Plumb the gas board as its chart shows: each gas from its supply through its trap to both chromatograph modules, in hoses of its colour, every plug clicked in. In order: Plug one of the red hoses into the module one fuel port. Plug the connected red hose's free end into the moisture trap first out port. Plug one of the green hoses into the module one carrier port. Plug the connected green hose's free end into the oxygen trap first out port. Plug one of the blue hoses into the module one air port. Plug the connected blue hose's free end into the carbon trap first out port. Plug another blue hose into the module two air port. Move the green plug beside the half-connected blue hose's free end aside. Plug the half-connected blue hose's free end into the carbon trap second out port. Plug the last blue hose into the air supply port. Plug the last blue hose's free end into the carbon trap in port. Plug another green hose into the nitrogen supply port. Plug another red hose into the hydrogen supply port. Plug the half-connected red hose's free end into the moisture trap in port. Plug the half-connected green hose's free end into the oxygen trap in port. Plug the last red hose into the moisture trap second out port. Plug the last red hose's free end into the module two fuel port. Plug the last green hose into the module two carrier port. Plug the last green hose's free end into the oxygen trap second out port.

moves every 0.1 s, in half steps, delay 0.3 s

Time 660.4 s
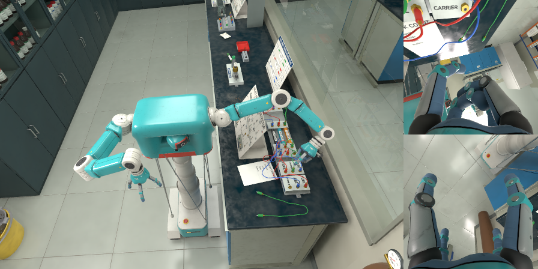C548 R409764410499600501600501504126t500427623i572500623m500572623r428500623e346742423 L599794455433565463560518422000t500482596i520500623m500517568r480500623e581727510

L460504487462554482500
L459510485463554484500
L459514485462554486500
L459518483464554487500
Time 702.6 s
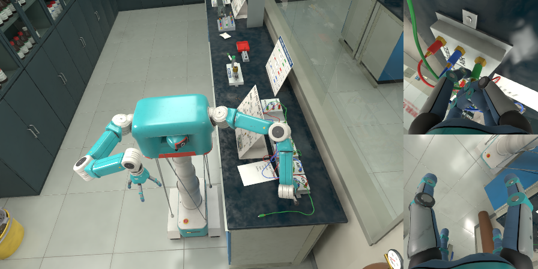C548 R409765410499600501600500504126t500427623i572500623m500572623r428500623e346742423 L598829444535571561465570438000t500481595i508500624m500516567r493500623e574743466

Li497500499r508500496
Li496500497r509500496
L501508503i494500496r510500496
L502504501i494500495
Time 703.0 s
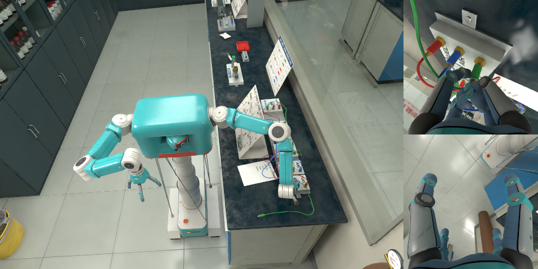C548 R409765410499600501600501504126t500427623i572500623m500572623r428500623e346742423 L598829444535571561465570438000t500481595i507500623m500516567r494500622e574743466

L500502500i493500495
Li492500495
Lr509500494
hold
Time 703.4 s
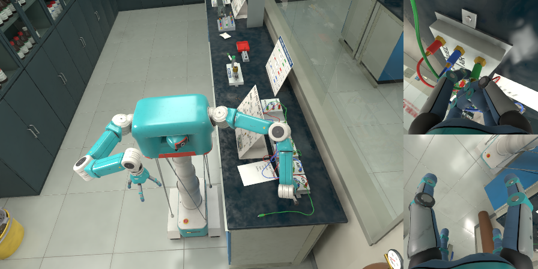C548 R409765410499600501600501504126t500427623i572500623m500572623r428500623e346742423 L598829444535571561464570438000t500482595i506500622m500516567r495500623e575743466

hold
Li510500500r490500500
hold
Li510500500r490500500
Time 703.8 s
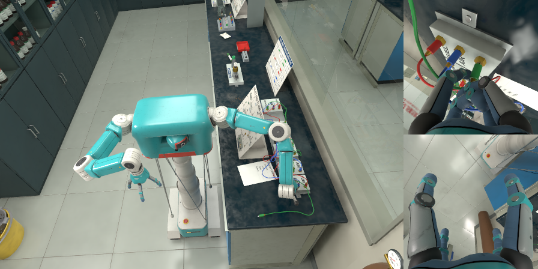C548 R409764410499600501600501504126t500427623i572500623m500572623r428500623e346742423 L598829444535571561465570438000t500482595i506500622m500516567r495500622e575743466

L502502501i510500499r490500499
Li508500501r491500501
L501502503i504500502r495500501
hold
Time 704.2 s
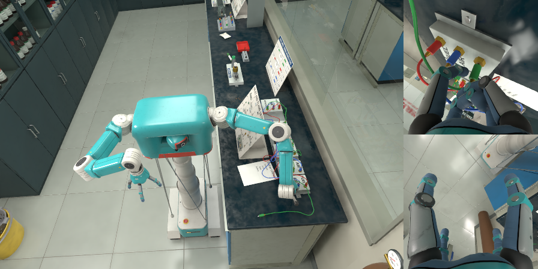C548 R409765410499600501600501504126t500427623i572500623m500572623r428500623e346742423 L598829444535571561464570438000t500482595i516500621m500516567r485500622e574743466

hold
hold
hold
hold
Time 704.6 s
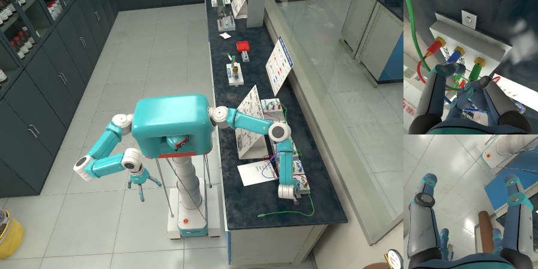C548 R409765410499600501600501504126t500427623i572500623m500572623r428500623e346742423 L598829444535571561464570438000t500482595i520500623m500516567r480500623e574743466

L497492501
L496484498
L495486496
L493492495
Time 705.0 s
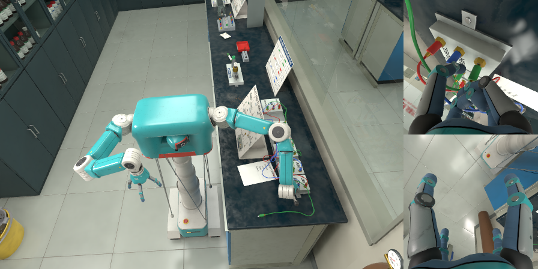C548 R409765410499600501600501504126t500427623i572500623m500572623r428500623e346742423 L597828444535571561464570438000t500482596i520500623m500516567r480500623e574743466

hold
hold
hold
L499496502
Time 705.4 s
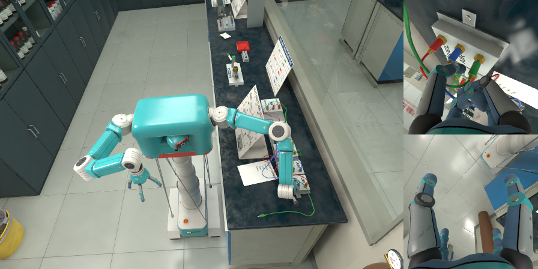C548 R409765410499600501600501504126t500427623i572500623m500572623r428500623e346742423 L596827443535571561464570438000t500482596i520500623m500517567r480500623e574742466

L499494502
L501494503
hold
hold
L499498502
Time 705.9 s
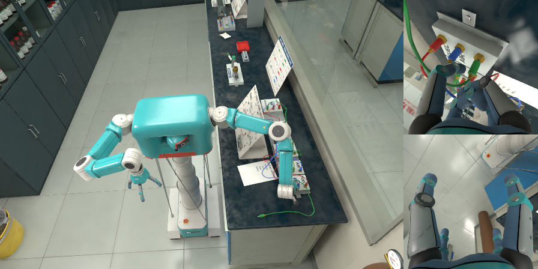C548 R409765410499600501600501504126t500427623i572500623m500572623r428500623e346742423 L596826443535571561464570438000t500482596i520500623m500516567r480500623e574742466

Li492500500r509500500
Li490500500r510500500
Lr509500500
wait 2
Li496500499
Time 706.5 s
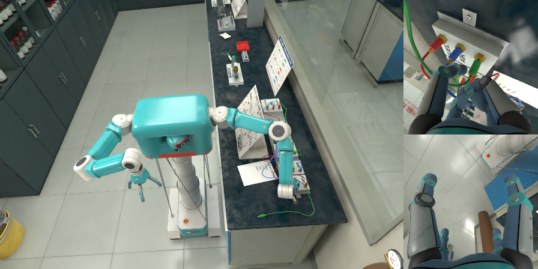C548 R409765410499600501600501504126t500427623i572500623m500572623r428500623e346742423 L596826443535571561464570438000t500482596i514500624m500517567r487500623e574742466

Li495500499
Li494500498
Li494500498
Lr502500499
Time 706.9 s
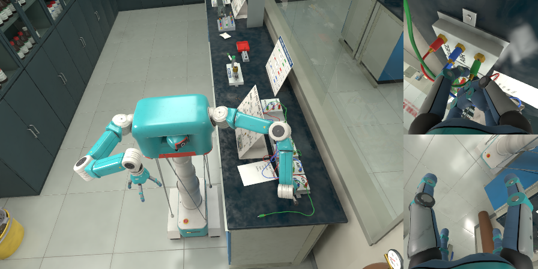C548 R409765410499600501600501504126t500427623i572500623m500572623r428500623e346742423 L597826443535571561464570438000t500482596i511500624m500516567r489500623e574742466

Li496500497r503500499
Li497500497r504500498
Li499500497r505500498
Li501500498r506500498
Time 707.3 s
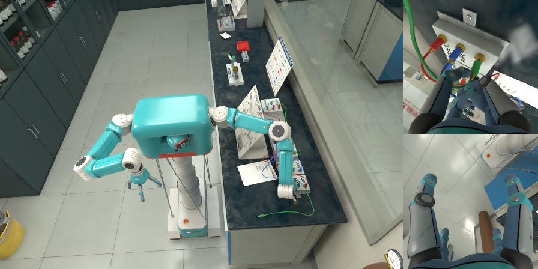C548 R409765410499600501600501504126t500427623i572500623m500572623r428500623e346742423 L597826443535571561464570438000t500482596i509500623m500517567r489500624e574742466

Li493500498r512500496
Li490500499r512500497
Li490500499r512500496
Li490500498r514500494
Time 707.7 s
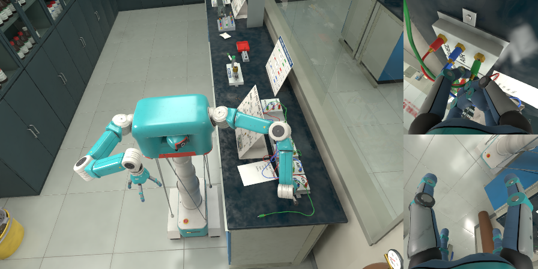C548 R409765410499600501600501504126t500427623i572500623m500572623r428500623e346742423 L596826443535571561464570438000t500482596i510500622m500516568r492500623e574742466

Li487500496r516500491
Li485500493r515500490
hold
hold
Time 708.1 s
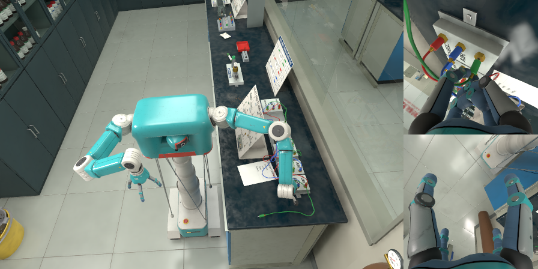C548 R409765410499600501600501504126t500427623i572500623m500572623r428500623e346742423 L596826443535571561464570438000t500482596i509500625m500517567r493500625e574742466

hold
hold
L500506504
L502510505
L502514505i498500497r503500497
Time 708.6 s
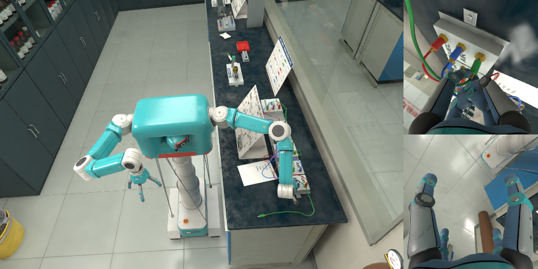C548 R409765410499600501600501504126t500427623i572500623m500572623r428500623e346742423 L596826443535571561465570438000t500482596i507500625m500516568r492500624e574742466

L504516506i500500497r505500495
L505520504i501500497r507500494
L505522504i497500496r511500493
L503522503i494500497r513500493
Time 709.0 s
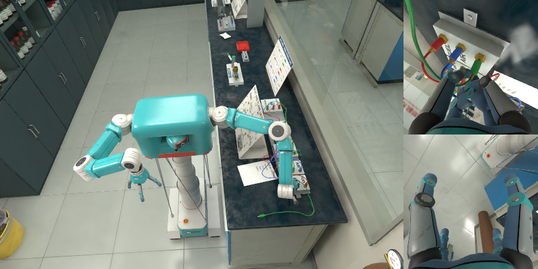C548 R409765410499600501600501504126t500427623i572500623m500572623r428500623e346742423 L597826443535571561465570438000t500482596i507500624m500516567r491500624e574742466

L505524504499500502500i489500498r513500495
hold
hold
hold
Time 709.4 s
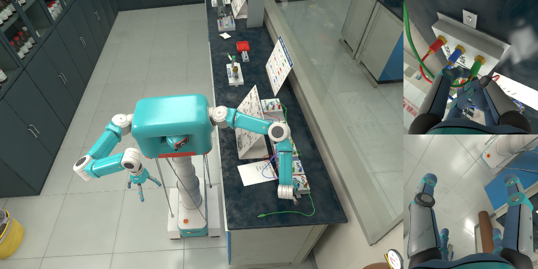C548 R409765410500600501600500504126t500427623i572500623m500572623r428500623e346742423 L597828443535571561465571438000t500482596i510500621m500517567r494500620e574743465

hold
L501512503
L501504503
L501500503
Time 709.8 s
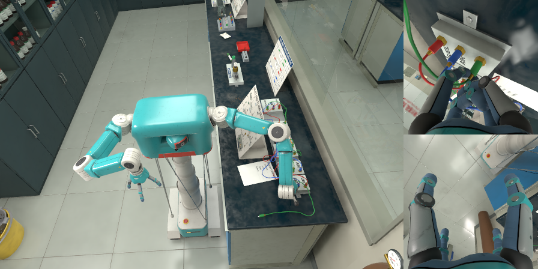C548 R409765410500600501600500504126t500427623i572500623m500572623r428500623e346742423 L597828443535571561465571438000t500482596i509500624m500516568r493500622e574743465

L501498503
L501498503i494500497r502500499
Li491500494r503500497
Li488500492r505500496
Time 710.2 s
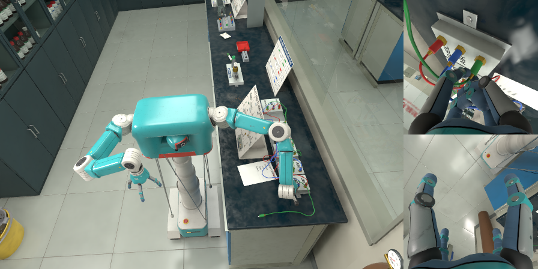C548 R409765410499600501600501504126t500427623i572500623m500572623r428500623e346742423 L597828444535571561465570438000t500482596i509500624m500516567r493500623e575743466

Li486500490r508500495
Li500500497r496500498
Li510500500r490500500
Li510500499r490500499
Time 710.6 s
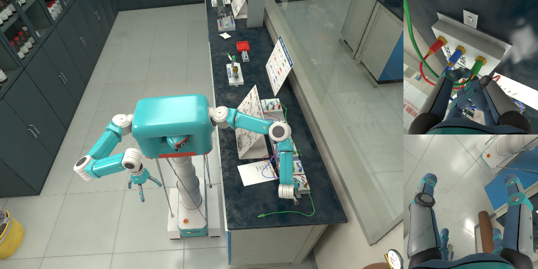C548 R409764410499600501600501504126t500427623i572500623m500572623r428500623e346742423 L598828444535571561465570438000t500482596i508500623m500517567r492500623e575743466

Li510500499r489500500
Li509500501r493500501
Li505500502r497500502
Li502500502
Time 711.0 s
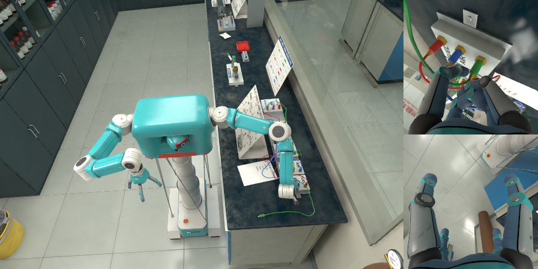C548 R409764410499600501600501504126t500427623i572500623m500572623r428500623e346742423 L598828444535571561464570438000t500482596i516500621m500516568r483500621e575743466

Li499500501
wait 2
L494480489
L485462474
L478448465498500504500
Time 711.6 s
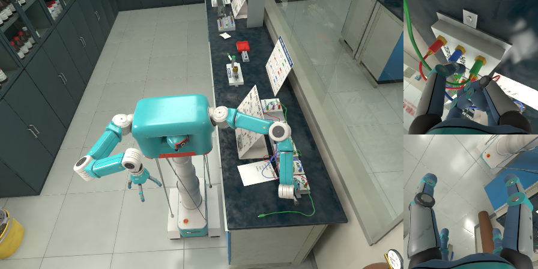C548 R409765410499600501600501504126t500427623i572500623m500572623r428500623e346742423 L598828444535571561464570438000t500482596i520500623m500517567r480500623e575743466

L477444462494502510500
L477446462483508525500
L476452464473516543500
L475460466468520550500
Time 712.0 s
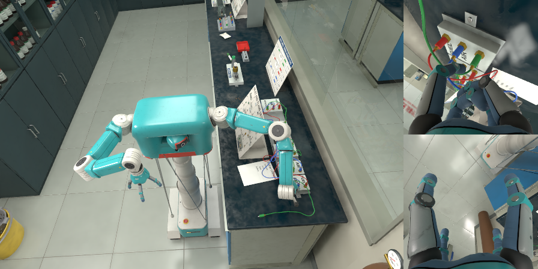C548 R409765410499600501600501504126t500427623i572500623m500572623r428500623e346742423 L593818436533574559462567437000t500482596i520500623m500516567r480500623e574739465

L475472466466524551500
L474482465464526550500
L474492465465526548500
L471502466466526549500
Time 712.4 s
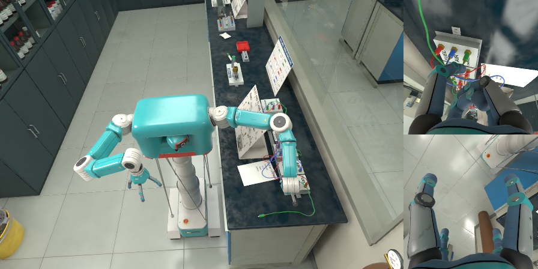C548 R409764410499600501600501504126t500427623i572500623m500572623r428500623e346742423 L588811428514590540437539433000t500482596i520500623m500517567r480500623e577733474

L467510465465528548500
L465516464465526548500e502512501
L465518466465524546500e501520492
L461524468463522547500
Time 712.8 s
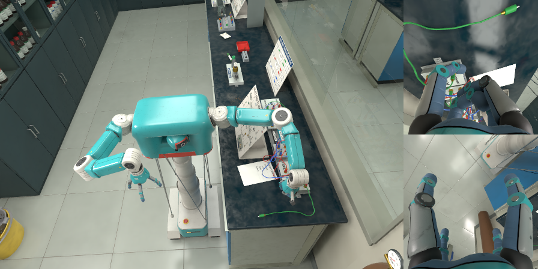C548 R409764410499600501600501504126t500427623i572500623m500572623r428500623e346742423 L581811420484597515418495443000t500482596i520500623m500517567r480500623e579735479

L461532475463520547500
L459542478464516544500
L460554481467512538500
L465562485477506525500
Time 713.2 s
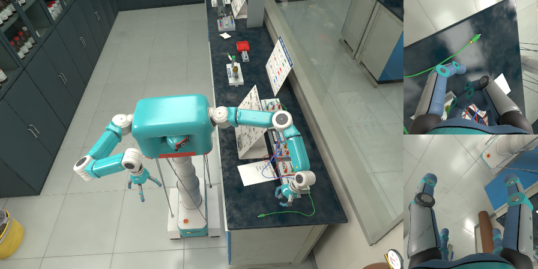C548 R409765410499600501600501504126t500427623i572500623m500572623r428500623e346742423 L572816412451587496419453466000t500482596i520500623m500516567r480500623e579742477

L472564490489502511500
L480556496
L486544498
L493524501
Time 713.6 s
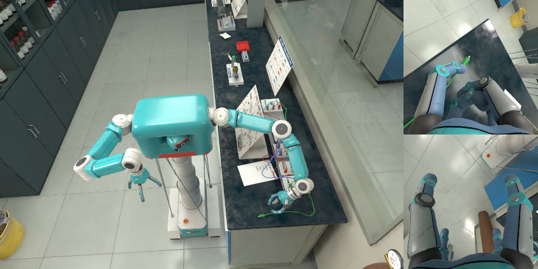C548 R409765410499600501600501504126t500427623i572500623m500572623r428500623e346742423 L564828407432571484431430483000t500482596i520500623m500517567r480500623e579754474

hold
hold
L499496502
hold
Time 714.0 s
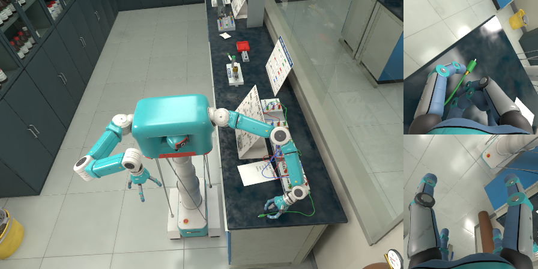C548 R409765410499600501600501504126t500427623i572500623m500572623r428500623e346742423 L561837407431571484431429484000t500482596i520500623m500516567r480500623e578758472

hold
L495500502
L488504502
L488510502502502501500
L492516503
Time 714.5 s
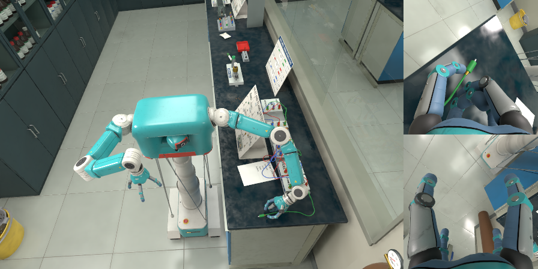C548 R409765410499600501600501504126t500427623i572500623m500572623r428500623e346742423 L560837407431571484431429484000t500482596i520500623m500517567r480500623e578758472

L495520502
L496520500
L497516501
L499512502
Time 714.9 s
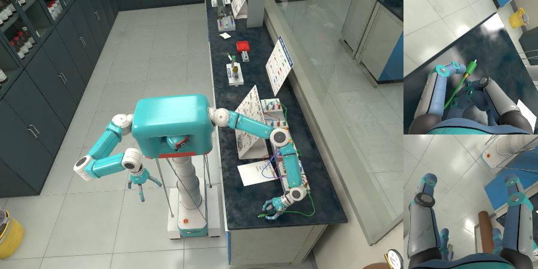C548 R409765410499600501600501504126t500427623i572500623m500572623r428500623e346742423 L559840407431571485431429484000t500482596i520500623m500516567r480500623e577760471

L499506502
hold
hold
Li501500501
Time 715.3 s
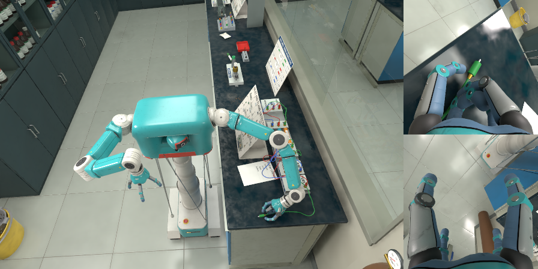C548 R409765410499600501600501504126t500427623i572500623m500572623r428500623e346742423 L558844407431571485431429484000t500482596i520500623m500517567r480500623e576763470

L500496500
hold
Li502500501
Li501500500
hold
Li501500499r508500500
Li490500500r510500500
Lr510500500
Li490500500r509500499
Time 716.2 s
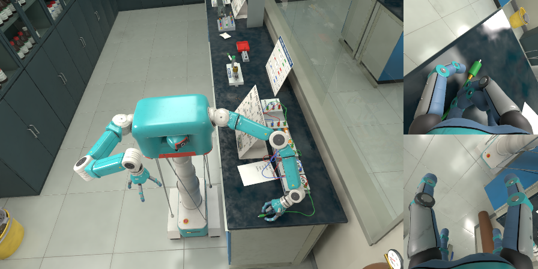C548 R409765410499600501600501504126t500427623i572500623m500572623r428500623e346742423 L558843407431571485431429484000t500482596i521500623m500517567r483500624e576763470

Li490500499
Li490500499
Li490500499r502500500
Li489500497r504500499
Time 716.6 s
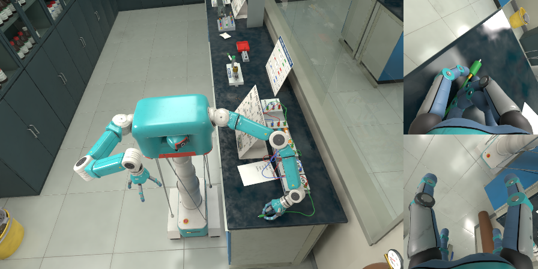C548 R409765410499600501600501504126t500427623i572500623m500572623r428500623e346742423 L558843407431571485431429484000t500482596i511500624m500517567r492500623e576763470

Li488500495r506500498
Li490500493r509500496
Li497500496r513500494
Li503500498r515500491
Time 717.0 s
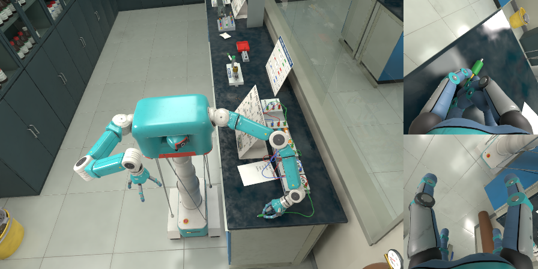C548 R409765410499600501600501504126t500427623i572500623m500572623r428500623e346742423 L559843407431571485431429484000t500482596i505500625m500516567r490500625e576763470

Li504500499r517500490
Li501500497r515500489
hold
L499492502
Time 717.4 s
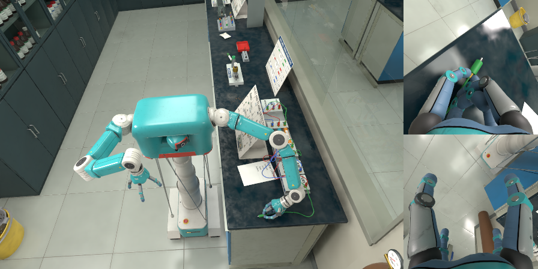C548 R409765410499600501600501504126t500427623i572500623m500572623r428500623e346742423 L558843407431571485431429484000t500482596i511500624m500517567r495500622e576763470

L499484502
L501472503r489500507e504478500
L499464502i493500498r484500509
L500470500r480500509
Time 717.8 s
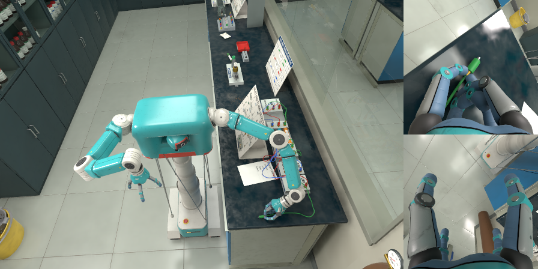C548 R409765410499600501600501504126t500427623i572500623m500572623r428500623e346742423 L559842407431571485431429484000t500482596i516500624m500516568r502500617e577762471

Lr493500503
Lr503500499
Lr507500497
Li503500501r501500498
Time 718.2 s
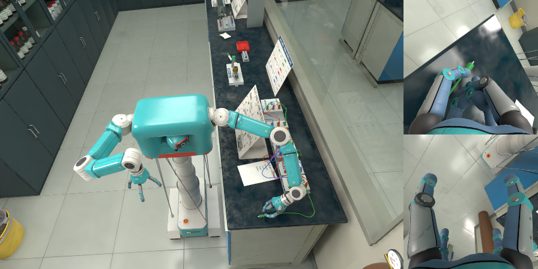C548 R409765410499600501600501504126t500427623i572500623m500572623r428500623e346742423 L559837407431571485431429484000t500482596i509500622m500517567r485500626e577757471

Li511500501r490500499
Lr490500499
Lr492500500
hold
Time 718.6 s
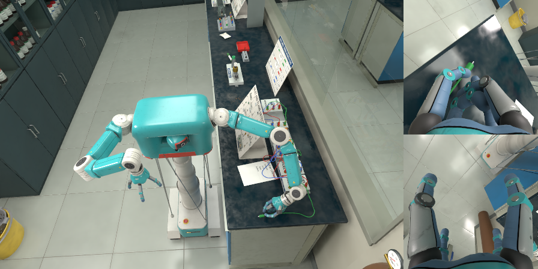C548 R409765410499600501600501504126t500427623i572500623m500572623r428500623e346742423 L559837407431571485431429484000t500482596i512500623m500517567r488500623e577757471

hold
hold
hold
hold
hold
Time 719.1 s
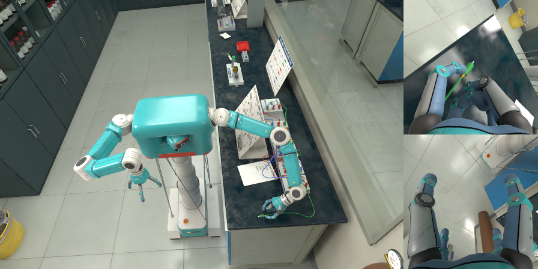C548 R409765410499600501600501504126t500427623i572500623m500572623r428500623e346742423 L559837407431571485431429484000t500482596i520500623m500517567r481500623e577758471

L511496505497502501500
L521494507
L517496507
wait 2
L500496500
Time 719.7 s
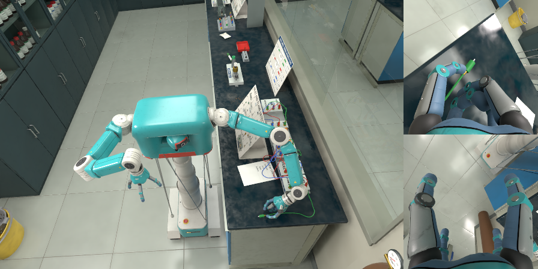C548 R409765410499600501600501504126t500427623i572500623m500572623r428500623e346742423 L561837408431570485431429485000t500482596i520500623m500517567r481500623e577758472

L498498499
L493500497500504500500
L487504495501508498500
L487510495501508498500
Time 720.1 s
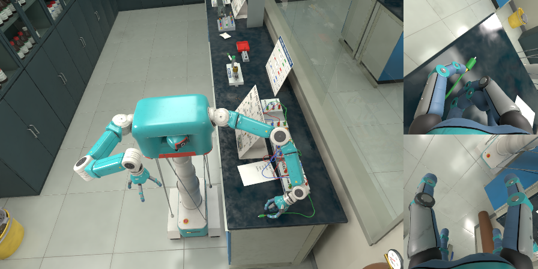C548 R409765410499600501600501504126t500427623i572500623m500572623r428500623e346742423 L561837408431570485431429485000t500482596i520500623m500517567r481500623e577758472

L490514498500506500500
L494518500500504500500
L496518498500504500500
L498516499
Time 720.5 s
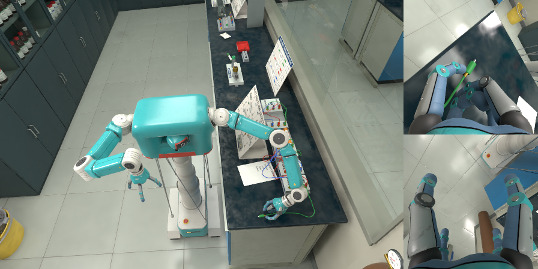C548 R409765410499600501600501504126t500427623i572500623m500572623r428500623e346742423 L559839406430571489430429488000t500482596i520500623m500517567r481500623e576761469

L499512502
L499506502
L499500502
Lr499500500
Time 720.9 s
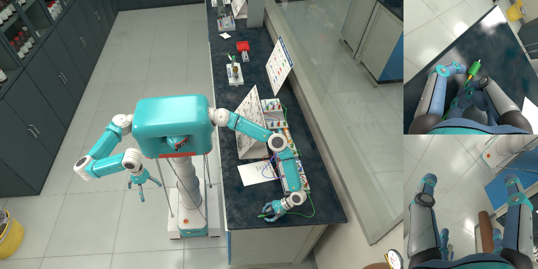C548 R409765410499600501600501504126t500427623i572500623m500572623r428500623e346742423 L559843406430571490430429490000t500482596i520500623m500516567r481500623e574764467

Li501500501r498500500
hold
L499498502i502500501r497500500
L499496502i503500501r499500500
hold
Li503500501r501500500
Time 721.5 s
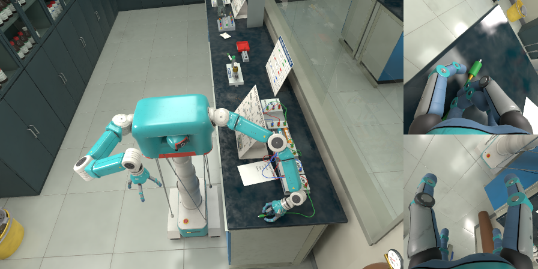C548 R409765410499600501600501504126t500427623i572500623m500572623r428500623e346742423 L559844406430571490430429490000t500482596i519500623m500517567r479500623e574764467

Li501500500
Lr501500500
Lr509500500
Li490500500r510500500
Lr510500500
Li490500500r509500499
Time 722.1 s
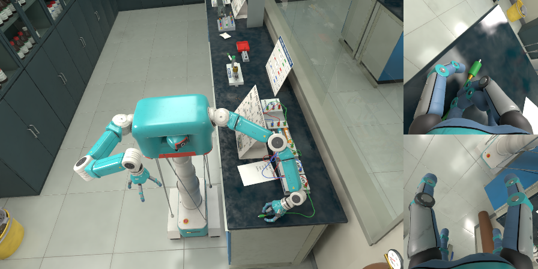C548 R409765410499600501600501504126t500427623i572500623m500572623r428500623e346742423 L559843406430571490430429490000t500482596i521500624m500517567r483500623e574764467

Li490500499
Li490500499
Li490500499r502500500
Li489500497r503500500
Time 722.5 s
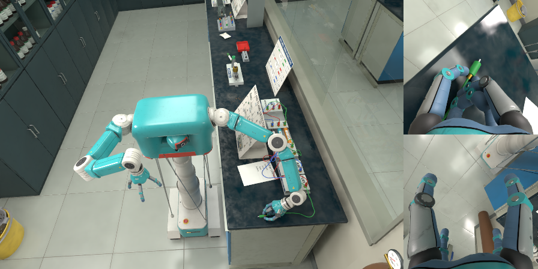C548 R409765410499600501600501504126t500427623i572500623m500572623r428500623e346742423 L558843406430571490430429490000t500482596i511500624m500517567r491500623e574764467

Li488500495r505500499
Li489500493r508500497
Li494500495r512500495
Li500500498r514500493
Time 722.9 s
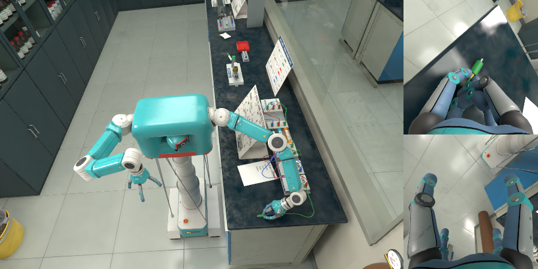C548 R409765410499600501600501504126t500427623i572500623m500572623r428500623e346742423 L559843406430571490430429490000t500482596i506500625m500516567r490500625e574764467

Li503500498r516500490
Li502500498r515500490
hold
L499492502
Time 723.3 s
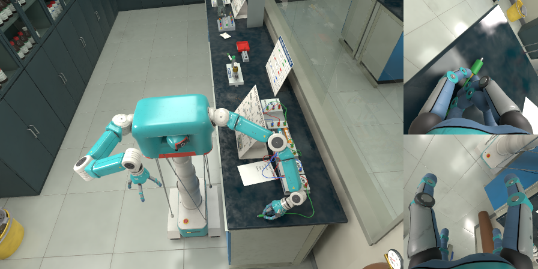C548 R409765410499600501600501504126t500427623i572500623m500572623r428500623e346742423 L558843406430571490430429490000t500482596i510500624m500517567r494500623e574764467

L499484502
L502472501r490500506
L502464501i494500498r481500509
L499472502i495500499r479500509
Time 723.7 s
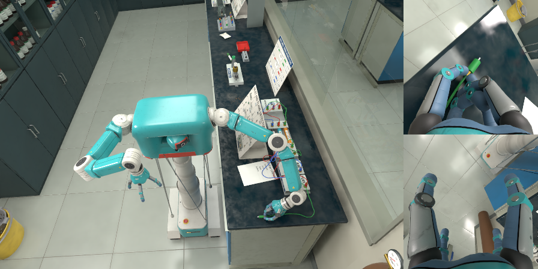C548 R409765410499600501600501504126t500427623i572500623m500572623r428500623e346742423 L558842406430571490430429490000t500482596i515500625m500516567r502500618e575763467

L499486502r494500502
Lr505500498
Lr509500497
Li506500500r498500499
